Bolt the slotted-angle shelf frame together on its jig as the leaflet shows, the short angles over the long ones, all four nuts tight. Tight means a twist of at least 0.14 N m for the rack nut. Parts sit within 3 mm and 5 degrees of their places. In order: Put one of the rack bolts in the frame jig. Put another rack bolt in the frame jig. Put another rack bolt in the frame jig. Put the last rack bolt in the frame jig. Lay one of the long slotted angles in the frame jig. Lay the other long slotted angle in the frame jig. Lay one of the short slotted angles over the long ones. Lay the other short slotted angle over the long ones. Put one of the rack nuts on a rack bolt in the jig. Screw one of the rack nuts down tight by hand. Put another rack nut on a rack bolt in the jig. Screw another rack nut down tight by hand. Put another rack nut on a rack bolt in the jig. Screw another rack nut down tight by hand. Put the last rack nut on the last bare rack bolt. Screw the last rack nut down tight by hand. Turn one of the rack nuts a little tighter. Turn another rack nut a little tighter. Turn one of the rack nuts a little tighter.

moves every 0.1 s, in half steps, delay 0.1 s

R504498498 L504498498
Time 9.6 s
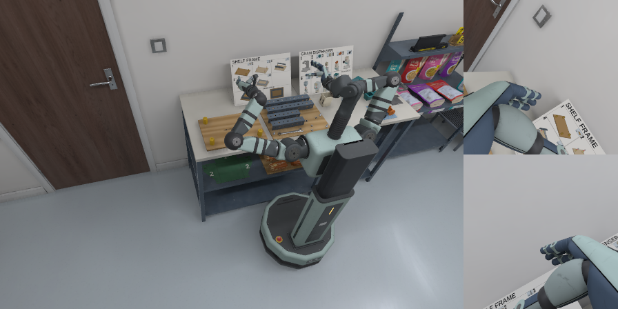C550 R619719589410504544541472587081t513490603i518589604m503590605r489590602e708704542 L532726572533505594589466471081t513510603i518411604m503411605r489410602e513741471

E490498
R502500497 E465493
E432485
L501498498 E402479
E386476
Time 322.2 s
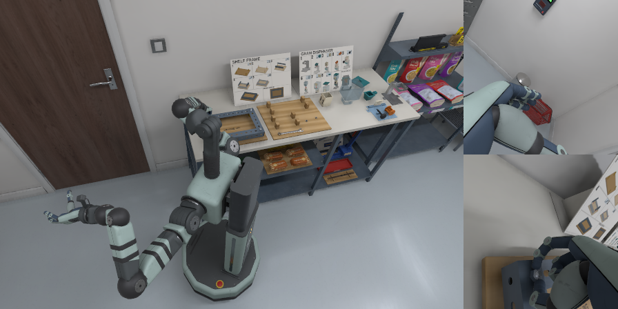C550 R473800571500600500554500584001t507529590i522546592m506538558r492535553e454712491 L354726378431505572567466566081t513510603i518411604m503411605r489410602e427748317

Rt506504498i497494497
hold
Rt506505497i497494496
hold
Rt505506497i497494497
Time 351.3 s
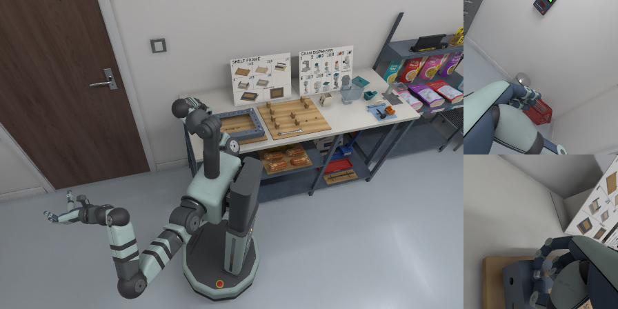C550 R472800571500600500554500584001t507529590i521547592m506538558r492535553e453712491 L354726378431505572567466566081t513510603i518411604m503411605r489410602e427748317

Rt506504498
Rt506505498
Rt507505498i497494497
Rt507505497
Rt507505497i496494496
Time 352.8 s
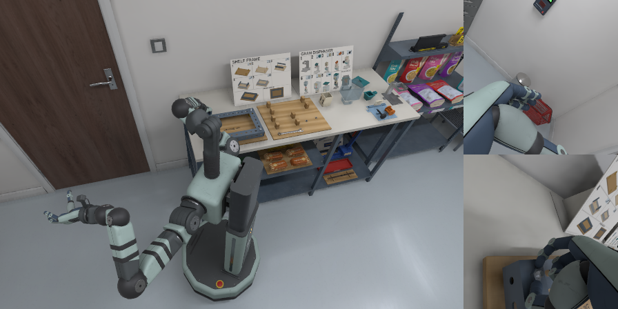C550 R473800571500600500554500584007t508525590i522551592m506538558r492535553e453712491 L354726378431505572567466566081t513510603i518411604m503411605r489410602e427748317

Rt502506499i498493499
Rt504508498i495492497
Rt506506499
hold
hold
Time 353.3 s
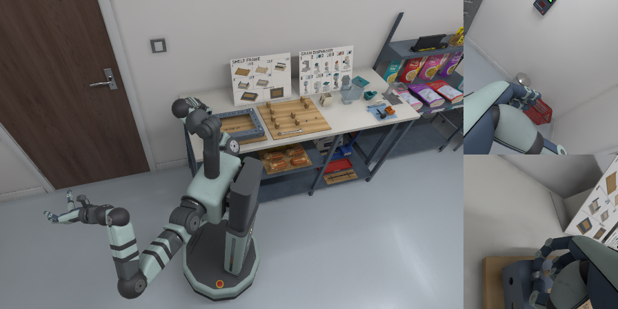C550 R473800571500600500554500584001t508529590i521546592m506538558r492535553e454712491 L354726378431505572567466566081t513510603i518411604m503411605r489410602e427748317

Rt505504498i497495497
Rt506504497
Rt507505497i497495497
Rt507505497i497495497
Rt507506497
hold
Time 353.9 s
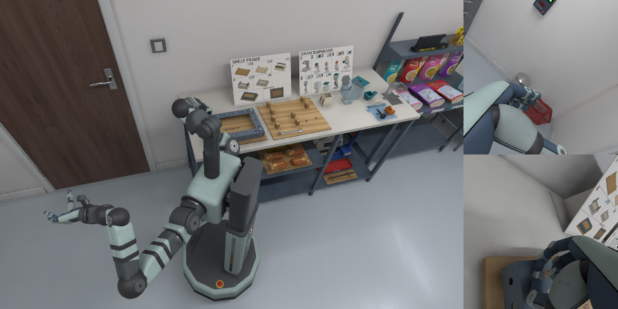C550 R473800571500600500554500584003t511527590i518548592m506538558r492535553e454712491 L354726379431505572567466566081t513510603i518411604m503411605r489410602e427748317

Rt504499500i499500500
Rt503498499i499503499
Rt503497500i499505500
Rt499498500i501504500
Rt495499500i505501500
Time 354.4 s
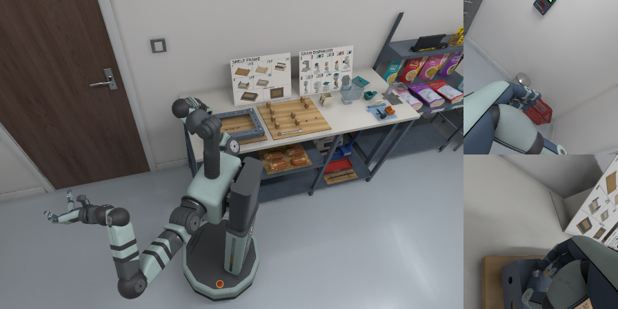C550 R473800571500600500554500584007t515525590i515551592m506538558r492535553e454712491 L354726378431505572567466566081t513510603i518411604m503411605r489410602e427748317

Rt492501500i508498500
Rt491502500i508497500
Rt495503500i504496500
Rt500505499i500494498
Rt504508498i496492497
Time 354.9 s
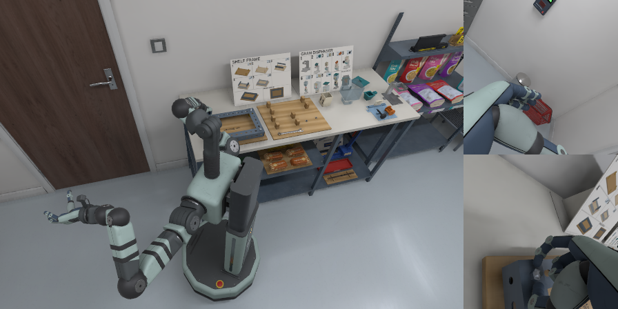C550 R473800571500600500554500584006t506525590i524550592m506538558r492535553e454712491 L354726378431505572567466566081t513510603i518411604m503411605r489410602e427748317

Rt505508498i495492497
Rt505505499i496495498
hold
Rt506504498
Ri497495497
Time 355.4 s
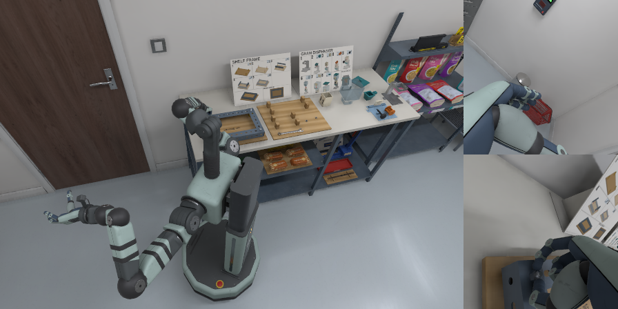C550 R473800571500600500554500584001t508528590i521547592m506538558r492535553e454712491 L354726378431505572567466566081t513510603i518411604m503411605r489410602e427748317

Rt507504497
Ri497495497
Rt507505497
Ri498494497
hold
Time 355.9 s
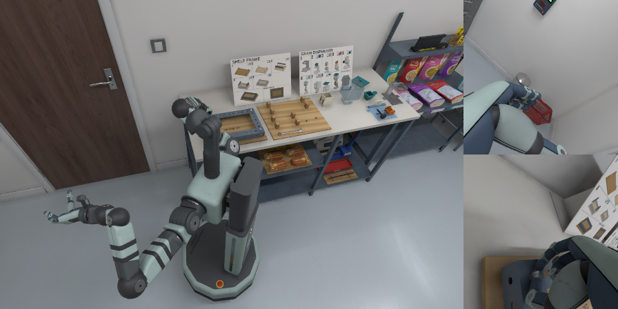C550 R473800571500600500554500584004t512527590i517548592m506538558r492535553e454712491 L354726378431505572567466566081t513510603i518411604m503411605r489410602e427748317

Rt503503498i499496497
Rt503500499i499502499
Rt503497500i500505500
hold
Rt501498500
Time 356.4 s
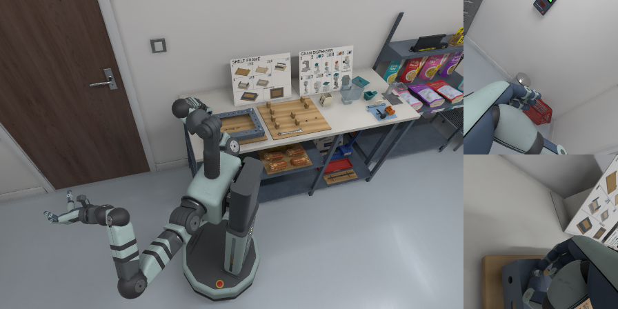C550 R473800571500600500554500584008t515525590i515552592m506538558r492535553e454712491 L354726378431505572567466566081t513510603i518411604m503411605r489410602e427748317

hold
Rt499500500
Rt500500501
Ri500501500m500499502r500500501
Rt499500501i499502500m499499504r500499503
Rt499500500
Rt499498500i499503500
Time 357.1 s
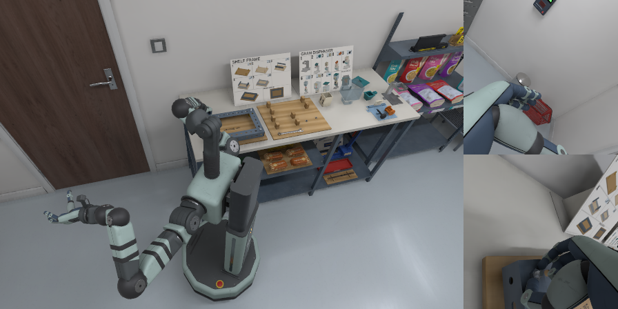C550 R473800571500600500554500584009t515524591i515554592m505536561r492534555e454712491 L354726378431505572567466566081t513510603i518411604m503411605r489410602e427748317

Rm500500501
hold
hold
hold
hold
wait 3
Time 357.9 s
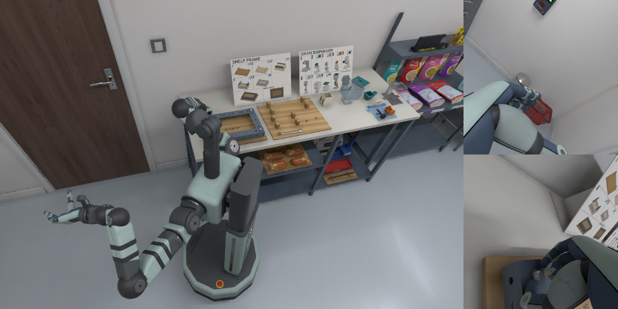C550 R473800571500600500554500584012t514522591i514557592m505536562r492534556e454712491 L354726378431505572567466566081t513510603i518411604m503411605r489410602e427748317

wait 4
R501502502500476500500
R501504502500454500500
R504502502500446500500i500501500
R504502502500450500500i500501500
R501502502500468500500
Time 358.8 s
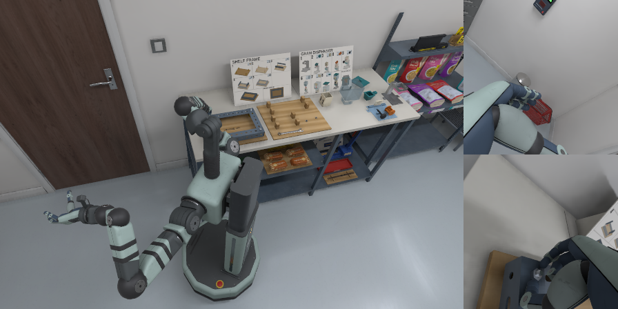C550 R473800572500600500526500597012t514522591i514556592m505536562r492534556e456710492 L354726378431505572567466566081t513510603i518411604m503411605r489410602e427748317

R501502502500488500500
hold
hold
R503480500i500501501
R501458502498498501500
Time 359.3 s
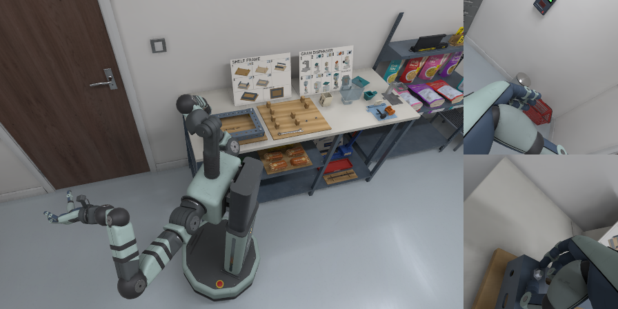C550 R473800572501600500516500599012t514522591i514557591m505536562r492534556e459708494 L354726378431505572567466566081t513510603i518411604m503411605r489410602e427748317

R503444503498494501500
R505444506500486500500
R508462512500472500500
R509486516500460500500
R510500521498450501500e546484545
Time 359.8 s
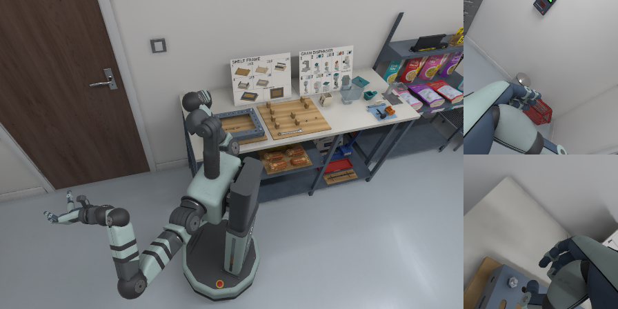C550 R473788574501600500496500600013t514522591i514558592m505536562r492534556e469700492 L354726378431505572567466566081t513510603i518411604m503411605r489410602e427748317

R511502522498444501500
R514500522500442503500
R513500521500442503500
R513500521500440500500e545508561
R511500522500440500500e537516561
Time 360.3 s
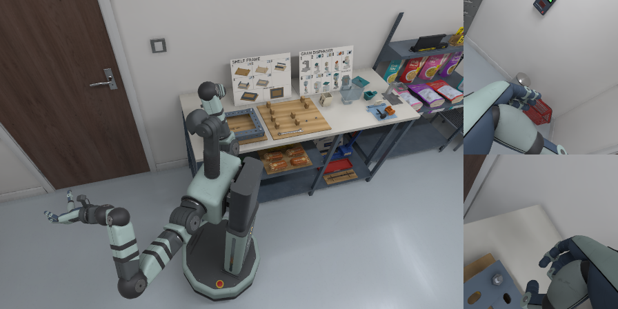C550 R476788579499600500451500587013t514522591i514558592m505536562r492534556e482698504 L354726379431505572567466566081t513510603i518411604m503411605r489410602e427748317

R510500521500444500500e538520560
R510500518498448501500e530524556
R509500513498458501500e522524544
R508500509500470500500e522516531
R504498505501486502500e513508515
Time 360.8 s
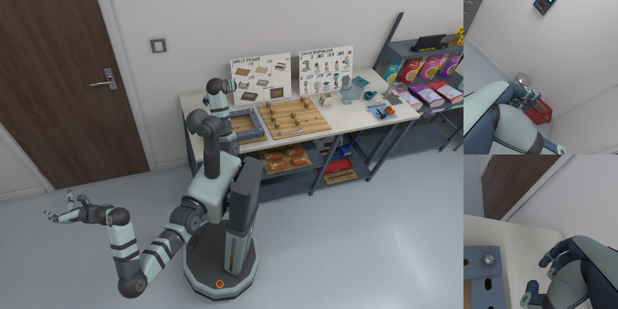C550 R478788584500600499416501554013t514522591i514558592m505536562r492534556e492704520 L354726379431505572567466566081t513510603i518411604m503411605r489410602e427748317

R501498502501496502500
R502500499500500500500
hold
hold
B499497494
B497491483
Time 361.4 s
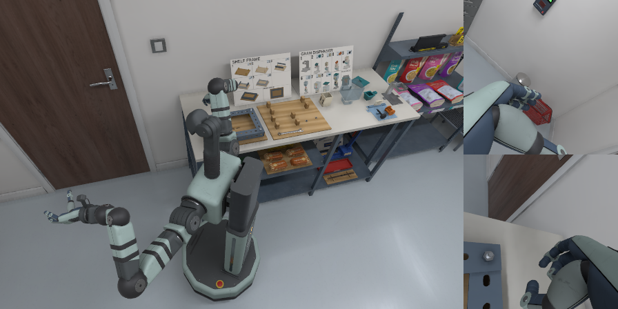C550 R478788584500600500415500553013t514522591i514558592m505536562r492534556e492704521 L354726379431505572567466566081t513510603i518411604m503411605r489410602e427748317

B494484470
B492478458
B490473448
B488468439
B486464431
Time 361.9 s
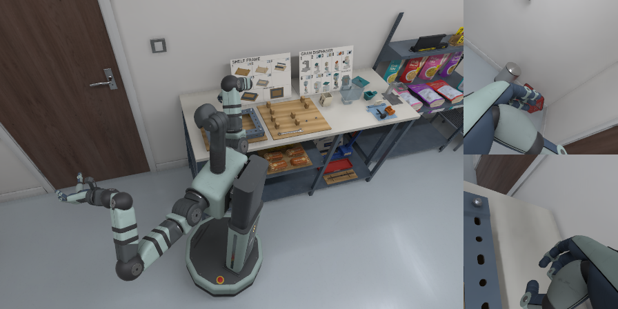C550 R505788592500600500422500563013t514522591i514558592m505536562r492534556e512704528 L357726404440505580575466557081t513510603i518411604m503411605r489410602e421748334

B484462426
B483461423
B484461423
B484461424
B485463427
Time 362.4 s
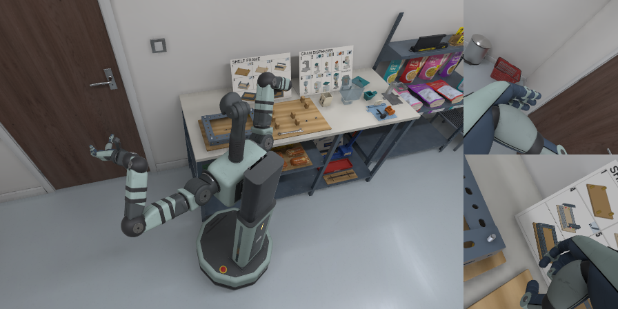C550 R568788599500600500442500582013t514522591i514558592m505536562r492534556e557704534 L374726457464505593587466535081t513510603i518411604m503411605r489410602e417748373

B486465433
B488469440
B490474449
B492480460
B495485472
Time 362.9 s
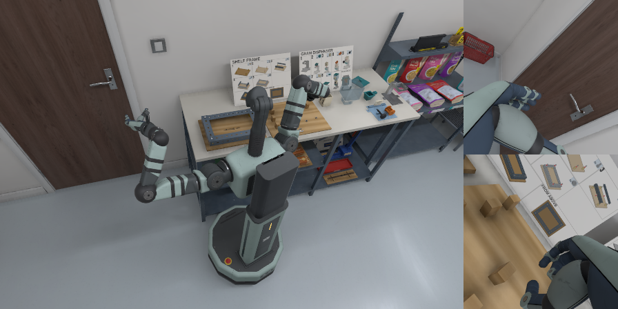C550 R627789589499600500465500594013t514522591i514558592m505536562r492534556e601704529 L403725501489505599593466512081t513510603i518411604m503411605r489410602e423748410

B497492484
hold
hold
hold
hold
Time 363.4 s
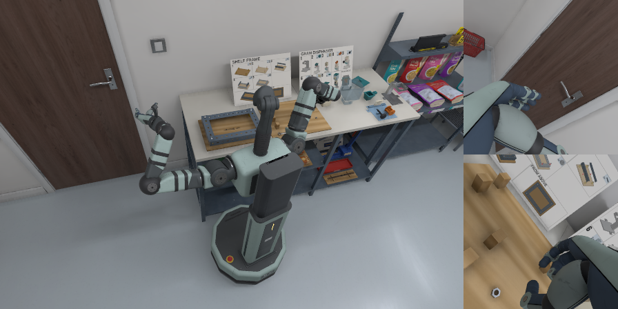C550 R635788586499600500469500595013t514522591i514558592m505536562r492534556e605704528 L408726507493505600594466508081t513510603i518411604m503411605r489410602e424748414

hold
hold
hold
hold
R506516491
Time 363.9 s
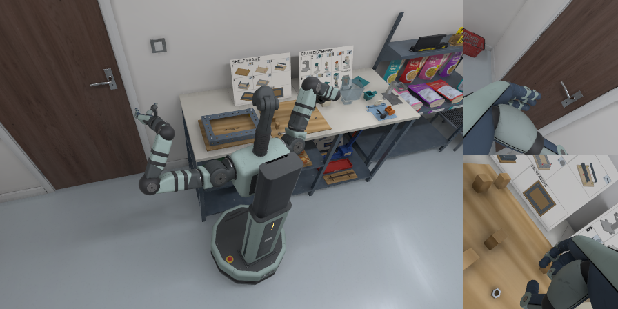C550 R635788586500600500469500595013t514522591i514558592m505536562r492534556e605704528 L408726507493505600594466508081t513510603i518411604m503411605r489410602e424748414

R511534486502498502500
R512548488
R510554491502498500500
R503568494
R501578496
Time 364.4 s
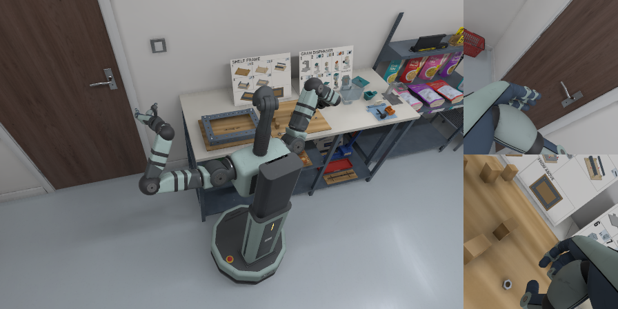C550 R637798584499600501467499595013t514522591i514558592m505536562r492534556e609708531 L408726507493505600594466508081t513510603i518411604m503411605r489410602e424748414

R500570498
R502550498
R500526498
hold
hold
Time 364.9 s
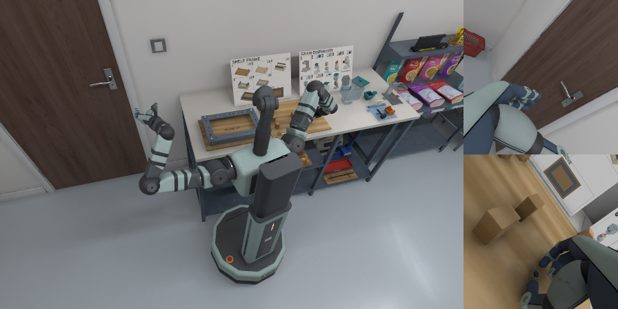C550 R637814584499600501467499594013t514522591i514558592m505536562r492534556e615716537 L408726507493505600594466508081t513510603i518411604m503411605r489410602e424748414

R500498498
hold
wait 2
R498498498
hold
hold
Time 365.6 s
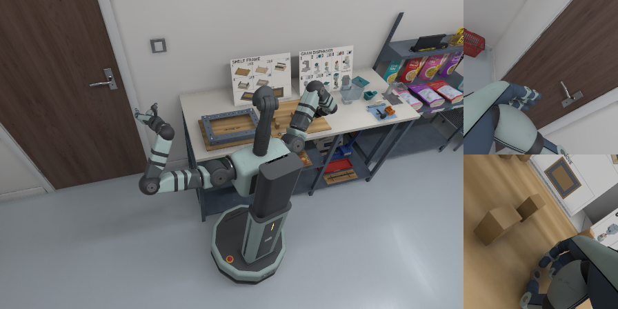C550 R636813583499600501467499594013t514522591i514558592m505536562r492534556e615716537 L408726507493505600594466508081t513510603i518411604m503411605r489410602e424748414

hold
R502502500500504500500
R502504500502510500500
R502504500502512500500
R502504498500510500500
Ri499500500
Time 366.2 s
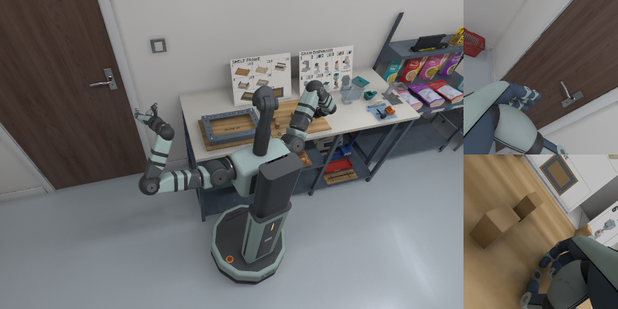C550 R636814584499600502473498596012t514522591i515557592m505536562r492534556e614716537 L408726507493505600594466508081t513510603i518411604m503411605r489410602e424748414

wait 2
Rt500503500i500497500
Rt501505500i501495500
hold
Ri500496500
Ri500496500
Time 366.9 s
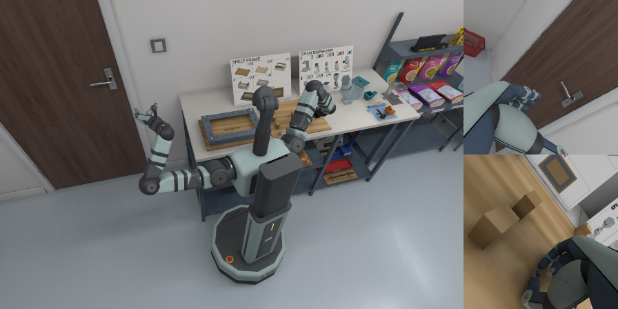C550 R636814584499600502475498597007t514525590i515553591m505536562r492534556e613715537 L408726507493505600594466508081t513510603i518411604m503411605r489410602e424748414

Ri500496501
Rt500502500i501496501
Rt500499500i500500501
Rt500502499i500498499m500500499r500500499
Rt500504497i500496497m500500497r500500497
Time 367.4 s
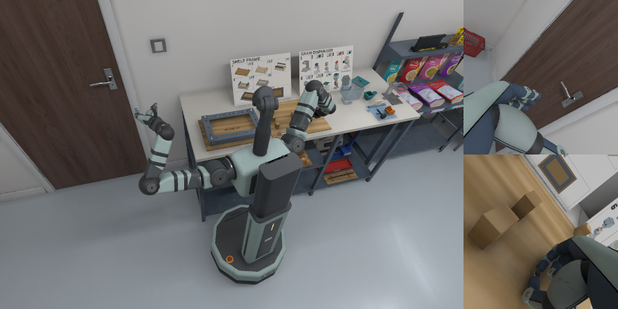C550 R637814584499600502475498597004t515526590i516549592m505536562r492534556e613715537 L408726507493505600594466508081t513510603i518411604m503411605r489410602e424748414

R500490498t501505497
R500468498t501506498i501494498m500500497
R500438500m500500497r500500498
R500412498r500500498
R490402498500494500500t500506498m500500497r500500498
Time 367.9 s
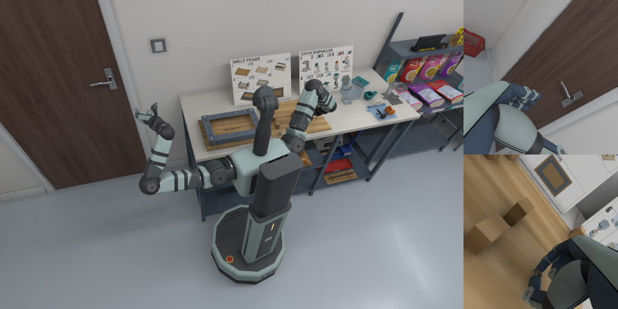C550 R637808584499600501475498597003t515527590i515549591m505537558r492534553e611712534 L408726507493505600594466508081t513510603i518411604m503411605r489410602e424748414

R471410501500480500500r500500498
R451438504500466500500
R432470505500454502500i501494497m500500498r500500498
R418492507500446502500
R412500506500442500500
